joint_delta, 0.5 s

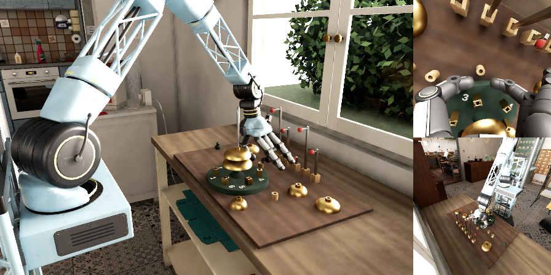R joints -26 38 -12 104 0 34 94, 726 162 46, 12 -10 -99, 22 -97 13, 31, tips 0 -29 158, 30 125 157, 0 26 160, -30 125 157. Torso joints 421. Base. Camera 41 -703 529, 45 83 -33, 88 -48 -2

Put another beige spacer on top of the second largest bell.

R506531504474505495497499t500499501i500500500m500500500r500500500 B500500500
